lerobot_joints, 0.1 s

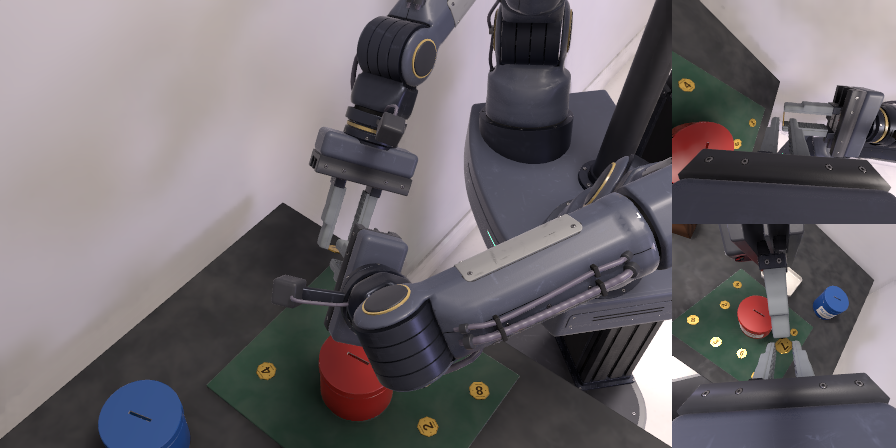R joints -65 42 -24 83 15 33 128, 457 225 174, 38 52 -76, 92 -15 35, 23. L joints 48 22 33 84 25 84 139, 458 259 185, 7 -83 -55, -38 -53 76, 13. Torso joints 444. Camera 551 756 819, -11 -65 -75, -99 17 0
{"right_j1.pos": -64.7, "right_j2.pos": 41.5, "right_j3.pos": -24.3, "right_j4.pos": 83.4, "right_j5.pos": 14.6, "right_j6.pos": 32.9, "right_j7.pos": 127.7, "right_grip.pos": 21, "left_j1.pos": 47.8, "left_j2.pos": 21.9, "left_j3.pos": 32.9, "left_j4.pos": 84.0, "left_j5.pos": 24.7, "left_j6.pos": 84.4, "left_j7.pos": 138.9, "left_grip.pos": 12, "t1.pos": 443.6}

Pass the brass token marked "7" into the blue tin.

{"right_j1.pos": -64.7, "right_j2.pos": 41.5, "right_j3.pos": -24.2, "right_j4.pos": 83.4, "right_j5.pos": 14.7, "right_j6.pos": 32.9, "right_j7.pos": 127.7, "right_grip.pos": 18, "left_j1.pos": 47.2, "left_j2.pos": 22.1, "left_j3.pos": 33.0, "left_j4.pos": 85.5, "left_j5.pos": 24.8, "left_j6.pos": 82.5, "left_j7.pos": 138.7, "left_grip.pos": 12, "t1.pos": 443.6}
